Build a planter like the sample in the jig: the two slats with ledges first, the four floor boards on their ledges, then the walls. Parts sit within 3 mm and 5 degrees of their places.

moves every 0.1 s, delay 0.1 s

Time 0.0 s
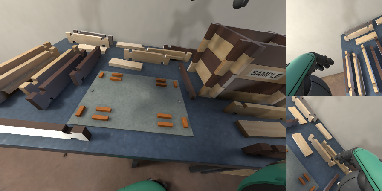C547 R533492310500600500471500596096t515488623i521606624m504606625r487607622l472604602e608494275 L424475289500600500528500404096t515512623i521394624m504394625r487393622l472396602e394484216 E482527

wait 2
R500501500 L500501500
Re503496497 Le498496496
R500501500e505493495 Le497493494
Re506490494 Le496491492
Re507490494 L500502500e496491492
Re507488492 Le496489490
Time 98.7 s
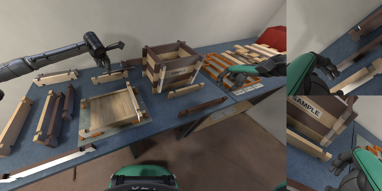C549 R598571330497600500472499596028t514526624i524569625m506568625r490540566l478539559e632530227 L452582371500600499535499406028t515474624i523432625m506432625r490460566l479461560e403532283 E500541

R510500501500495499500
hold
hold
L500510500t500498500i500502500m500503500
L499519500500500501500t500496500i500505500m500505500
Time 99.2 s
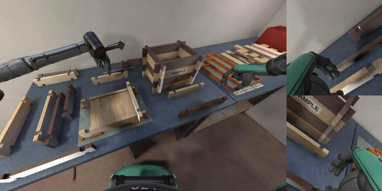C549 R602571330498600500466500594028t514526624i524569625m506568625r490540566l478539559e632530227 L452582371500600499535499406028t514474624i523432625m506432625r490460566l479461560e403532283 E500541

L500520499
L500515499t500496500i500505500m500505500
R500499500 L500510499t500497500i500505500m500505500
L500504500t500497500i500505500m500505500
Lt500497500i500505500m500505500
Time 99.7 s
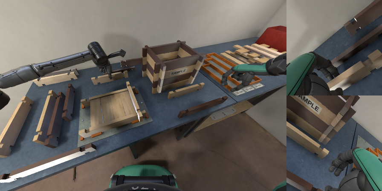C549 R602571330498600499466500594028t514526624i524569625m506568625r490540566l478539559e632530227 L452590371499600499535500406014t515469624i523439625m506440625r490460566l479461560e404536283 E500541

L500500500t500497500i500504500
Lt501496499i500502499m500502499l500500499
Lt502487496i499505498m500505497r500499498l500500498
Lt502479492i498508496m500508495r500500497l500500497
Lt502479492i498510496m500510495l501500497
Lr500500498l501501497
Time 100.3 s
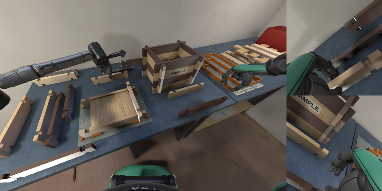C549 R602571330498600499466500594028t514526624i524569625m506568625r490540566l478539559e632530227 L452590371499600499535500406009t515466624i523442625m506442625r490459564l479461558e404536283 E500541

hold
Ll501501498
hold
Lm498510495
hold
hold
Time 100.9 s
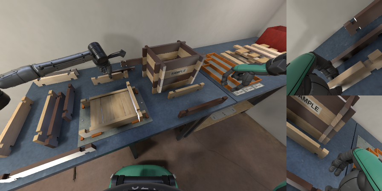C549 R602571330498600499466500594028t514526624i524569625m506568625r490540566l478539559e632530227 L452590371499600499535500406009t515466624i523442625m506442625r491460562l480462555e404536283 E500541

hold
hold
hold
L500493500
L500484499
L503472497500502500500
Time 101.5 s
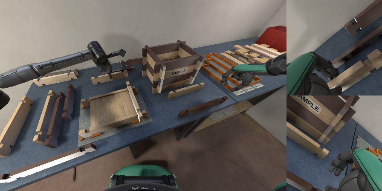C549 R602571330498600499466500594028t514526624i524569625m506568625r490540566l478539559e632530227 L452589371499600499535500406009t515466624i523442625m506442625r491460562l480462555e404536283 E500541

L507464493500506500500e495485498
L517459484500515500500e491483494
L528460473500525500500e487486490
L538468463500535500500e486491488
L544479456499541500500e488496489
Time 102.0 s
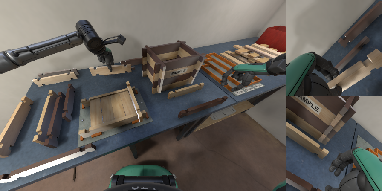C549 R602571330498600499466500594028t514526624i524569625m506568625r490540566l478539559e632530227 L461569362499600500508500400009t515466624i523442625m506442625r491460562l480462555e400529280 E500541

L547488454499543499500e492499492
L548495454499544499500e496501496
L548498454499544499500
L548498454499544499500
L545498456499541499500
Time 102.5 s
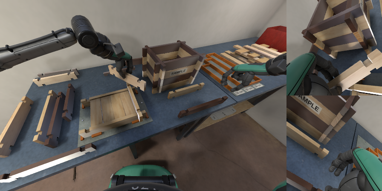C549 R602571330498600499466500594028t514526624i524569625m506568625r490540566l478539559e632530227 L486565338499600500434499425009t515466624i523442625m506442625r491460562l480462555e397528277 E500541

L540497461499537499500
L530497472499528499500
L519498482499517499500
L509499491499508499500
hold
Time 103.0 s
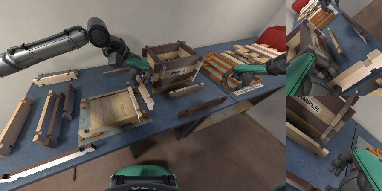C549 R602571330498600499466500594028t514526624i524569625m506568625r490540566l478539559e632530227 L502564323499600500406499466009t515466624i523442625m506442625r491460562l480462555e402531282 E500541

hold
L500499500500500500500
hold
B498505500
L500500500 B496513500
B492523501
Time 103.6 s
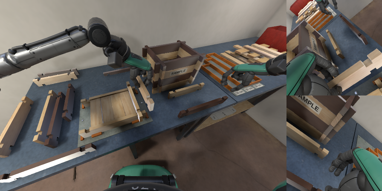C549 R602572330498600499466500594028t514526624i524569625m506568625r490540566l478539559e631530227 L502564322499600499406499467009t515466624i523442625m506442625r491460562l480462555e402531282 E500541

B489531501
B487539501
B485545501
B483549501
B482551501
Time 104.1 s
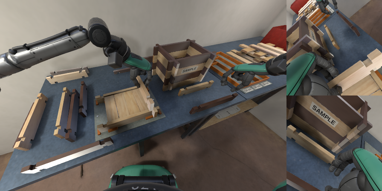C549 R602571330498600499466500594028t514526624i524569625m506568625r490540566l478539559e632530227 L502564322500600500406499467009t515466624i523442625m506442625r491460562l480462555e403531283 E500541

B483551501
B483550501
B484547501
B486542501
B488535501
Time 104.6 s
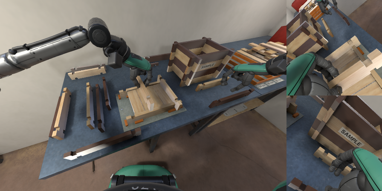C549 R602571330498600500466500594028t514526624i524569625m506568625r490540566l478539559e632530227 L502564322500600500406500467009t515466624i523442625m506442625r491460562l480462555e403531283 E500541

B491527501
B494518501
B497509500
hold
hold
